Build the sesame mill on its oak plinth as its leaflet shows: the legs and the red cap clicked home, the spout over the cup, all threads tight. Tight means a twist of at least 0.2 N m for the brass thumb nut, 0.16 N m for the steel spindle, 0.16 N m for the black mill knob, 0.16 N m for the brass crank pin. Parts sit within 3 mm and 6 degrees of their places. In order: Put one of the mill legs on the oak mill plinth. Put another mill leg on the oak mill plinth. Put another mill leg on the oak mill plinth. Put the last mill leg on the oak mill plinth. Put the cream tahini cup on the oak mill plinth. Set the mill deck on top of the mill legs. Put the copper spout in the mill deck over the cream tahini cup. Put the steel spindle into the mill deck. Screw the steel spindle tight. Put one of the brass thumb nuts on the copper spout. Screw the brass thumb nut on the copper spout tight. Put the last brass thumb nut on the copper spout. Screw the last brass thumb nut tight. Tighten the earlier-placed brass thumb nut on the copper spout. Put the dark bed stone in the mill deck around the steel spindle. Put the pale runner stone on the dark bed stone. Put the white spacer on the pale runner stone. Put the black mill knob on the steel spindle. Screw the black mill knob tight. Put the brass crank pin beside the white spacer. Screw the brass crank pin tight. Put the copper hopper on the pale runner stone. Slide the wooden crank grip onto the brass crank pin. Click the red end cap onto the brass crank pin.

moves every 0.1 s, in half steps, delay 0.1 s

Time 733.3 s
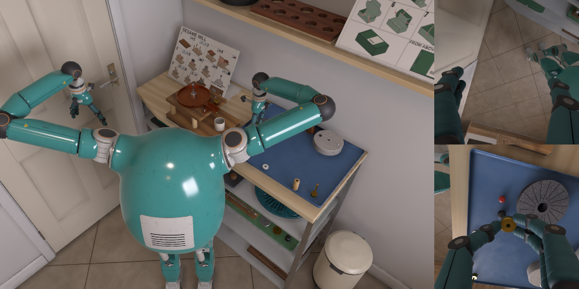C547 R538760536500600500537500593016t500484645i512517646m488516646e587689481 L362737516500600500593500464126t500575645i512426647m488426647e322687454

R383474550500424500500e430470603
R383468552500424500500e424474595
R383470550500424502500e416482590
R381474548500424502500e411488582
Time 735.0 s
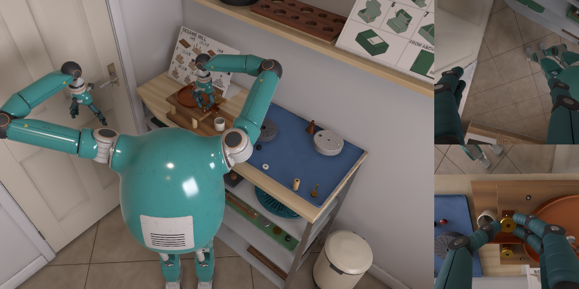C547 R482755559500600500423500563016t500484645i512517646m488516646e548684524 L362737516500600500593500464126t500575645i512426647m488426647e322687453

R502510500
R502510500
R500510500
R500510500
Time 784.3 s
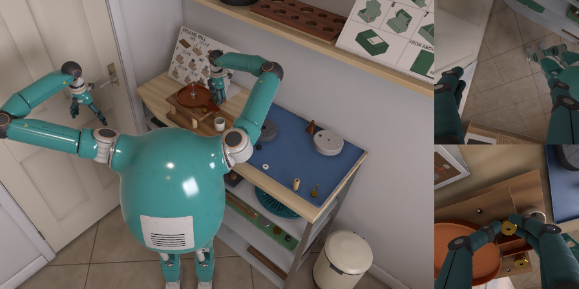C547 R496760576501600500552500414013t500485644i512510645m488519647e549687525 L362737517500600500593500464126t500575645i512426647m488426647e322687454

R494498496500516502500i500491496m500471486
R492498497500512502500
R492498499500512500500
R492498499500510500500
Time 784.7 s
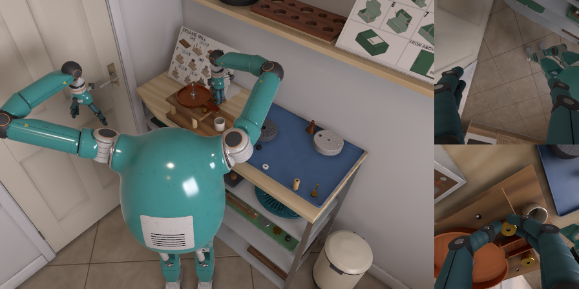C547 R497760576500600500539500408011t500485644i512508643m488519647e549687524 L362737517500600500593500464126t500575645i512426647m488426647e322687454

R492498497502510500500i500493497m500469485
hold
R492498497500504502500
hold
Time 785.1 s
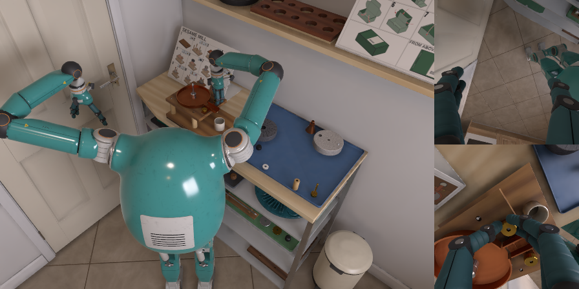C547 R497760576501600501533500406011t500485644i512507644m488519647e549686524 L362737517500600500593500464126t500575645i512426647m488426647e322687454

Ri500495498
R498500498500500500500
hold
hold
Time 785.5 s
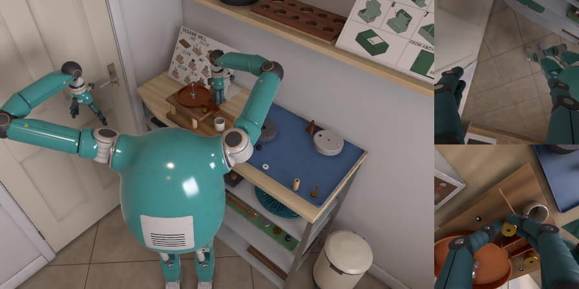C547 R497760576501600500533500405011t500485644i512507644m488519647e549686524 L362737516500600500593500464126t500575645i512426647m488426647e322687453

hold
R500500500500500500500
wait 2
Ri500496498m500468484
Rt500523488m500472487
R496500498t500511495i500498499m500484494
R492498499t500499500i500501500m500500501
R492498497t500498500i500502500m500501500
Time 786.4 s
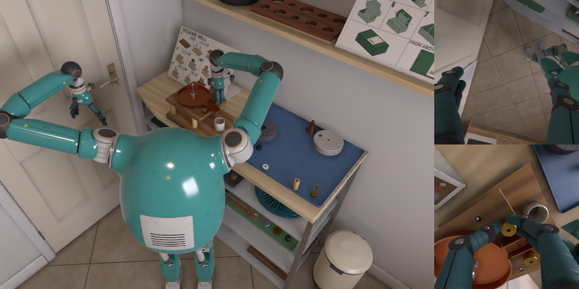C547 R497760576501600500533500406011t500485644i512508644m488520647e549687524 L362737516500600500593500464126t500575645i512426647m488426647e322687454

R492498497t500497500i500503500m500503500
Rt500497500i500504500m500504500
Rt500495500i500510501m500504499
Rt500496501i500514502
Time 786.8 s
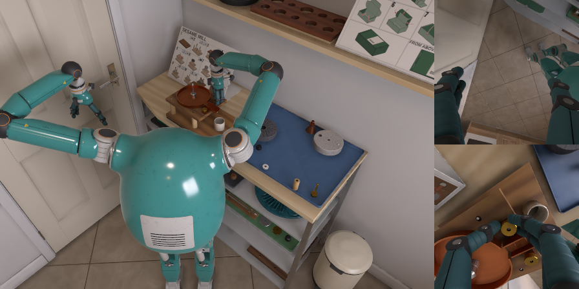C547 R497760576501600500532500405018t500481644i512510644m488523647e549686525 L362737517500600500593500464126t500575645i512426647m488426647e322687454

R494498496500500502500t500496501i500516503m500500499
Ri500512502m500499500
Ri500503501
R498500500i500498500
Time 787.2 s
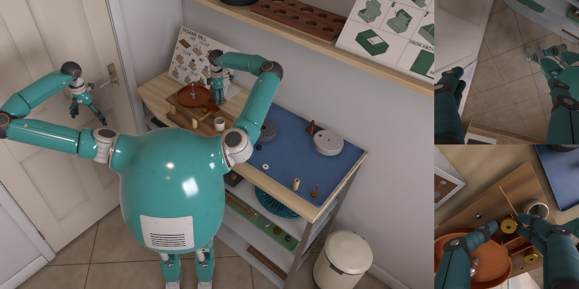C547 R496760575500600500533500405030t500477645i512526647m488523646e549686524 L362737516500600500593500464126t500575645i512426647m488426647e322687453

R498496500
R500486500
R500476500
R500466500500494500500
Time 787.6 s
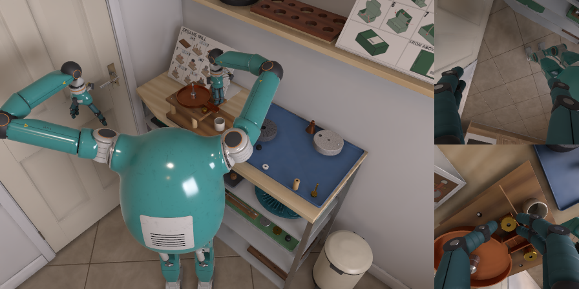C547 R496758575500600500533500405029t500477645i512523646m488523647e549686524 L362737516500600500593500464126t500575645i512426647m488426647e322687454

R500456500500484500500
R500462500500466500500
R500478498500446500500
R500492498500434500500
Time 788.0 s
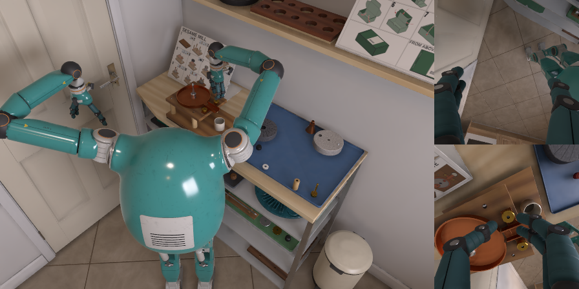C547 R496750575500600500549500413029t500477645i512523646m488523647e549683523 L362737516500600500593500464126t500575645i512426647m488426647e322687453

R500498498500428500500
R498500498500426500500
R498500498500424500500e500504502
R498504498500428500500
